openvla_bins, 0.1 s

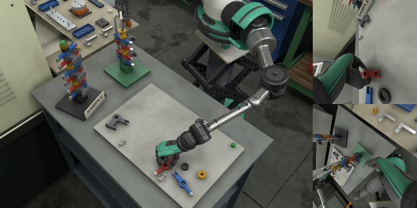R -133 -449 1444, 51 76 -41, -41 63 65, 96, tips 15 -12 123, 21 106 124, 4 106 125, -13 107 122, -28 104 102. L 32 227 1157, -10 84 53, 94 25 -23, 15, tips 15 -24 125, 15 -65 125, 7 -44 63, -10 -41 57, -22 -41 51. Base. Camera 1079, -1 -63 -77

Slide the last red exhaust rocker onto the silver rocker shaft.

128 128 128 128 128 128 255 128 128 128 128 128 128 128 128 128 128 128 128 128 128 128 124 117 130 128 121 118 1 128 128 128 128 128 128 128 128 128 128 128 128 128 128 128 128 128 128
